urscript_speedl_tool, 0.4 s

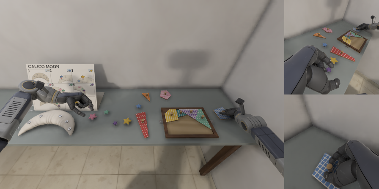R 518 572 481, -30 72 63, 90 0 43, 12, tips 15 28 124, 16 65 126, 6 44 74, -10 41 66, -21 39 59. L -262 427 364, 62 63 -47, -60 0 -80, 17, tips 15 -24 124, 15 -69 125, 6 -44 74, -10 -40 66, -22 -39 59. Base. Head 0 41. Camera 1359, 0 66 75, 100 0 0

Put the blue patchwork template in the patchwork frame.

speedl(in_tool([0.000, 0.001, 0.003, 0.00, 0.00, 0.00]), a=5) # right
rq_move(251) # right
set_thumb([-0.001, 0.012, 0.000]) # right
set_index([-0.001, -0.018, 0.001]) # right
set_middle([0.000, 0.000, 0.000]) # right
set_ring([0.000, 0.000, 0.000]) # right
set_little([0.000, 0.000, 0.000]) # right
speedl(in_tool([0.000, 0.000, 0.000, 0.00, 0.00, 0.00]), a=5) # left
rq_move(211) # left
set_thumb([0.000, 0.000, 0.000]) # left
set_index([0.000, 0.000, 0.000]) # left
set_middle([0.000, 0.000, 0.000]) # left
set_ring([0.000, 0.000, 0.000]) # left
set_little([0.000, 0.000, 0.000]) # left
set_base([0.000, 0.000, 0.000])
set_head([0.00, 0.00])
